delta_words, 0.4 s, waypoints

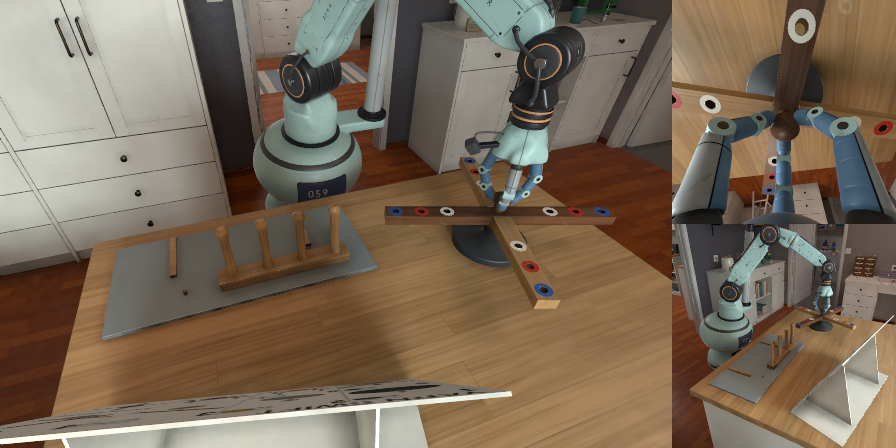R 315 400 575, 0 100 0, 36 0 93, 27, tips 0 -20 146, 19 11 146, -19 11 146. Base. Camera 515, 0 63 78, 100 0 0

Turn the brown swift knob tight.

R right 1 cw 51 close 15t500520490i473485483m526485483 B500500500
